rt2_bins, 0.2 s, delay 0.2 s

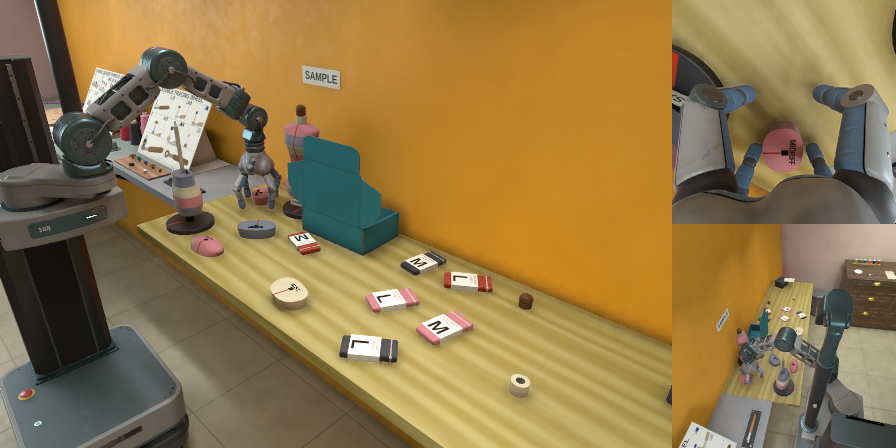R 205 577 27, 0 0 -100, -100 -5 0, 103, tips 0 -61 158, 62 0 157, 0 61 157, -62 0 157. Base. Camera 1449 -173 634, -68 59 -44, 66 75 -1

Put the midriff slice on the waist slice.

0 128 128 128 128 128 128 124 128 128 127 126 128 127 128 126 127 130 128 127 128 128 128
